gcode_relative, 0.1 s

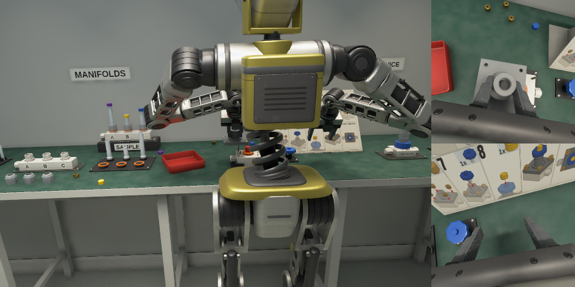R 392 -279 105, 52 -1 -85, -2 -100 0, 76. L 376 75 136, 57 -2 -82, -3 -100 0, 35. Base. Camera -751 155 451, 95 0 -30, -1 -100 -3

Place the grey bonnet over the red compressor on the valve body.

T2 G91 G1 X-14.8 Y-11.9 Z-1.3 A0.1 B-0.1 C-0.6 S26.1
